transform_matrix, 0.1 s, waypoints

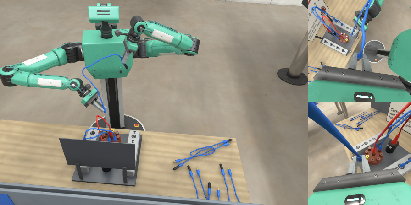R 515 -57 239, 46 68 -58, 82 -58 -3, 15. L 445 82 517, 3 -38 -92, -100 -8 0, 15. Base. Camera 1588 13 1219, -73 16 -66, 18 98 4
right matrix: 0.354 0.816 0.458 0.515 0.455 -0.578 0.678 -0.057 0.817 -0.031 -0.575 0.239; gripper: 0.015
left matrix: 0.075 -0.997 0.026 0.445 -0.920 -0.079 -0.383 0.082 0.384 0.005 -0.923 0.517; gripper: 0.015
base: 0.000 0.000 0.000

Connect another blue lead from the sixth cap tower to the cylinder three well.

right matrix: 0.549 0.546 0.633 0.565 0.348 -0.838 0.421 -0.080 0.760 -0.010 -0.650 0.205; gripper: 0.000
left matrix: 0.220 -0.969 0.109 0.487 -0.856 -0.246 -0.455 0.095 0.468 0.007 -0.884 0.436; gripper: 0.000
base: 0.000 0.000 0.001
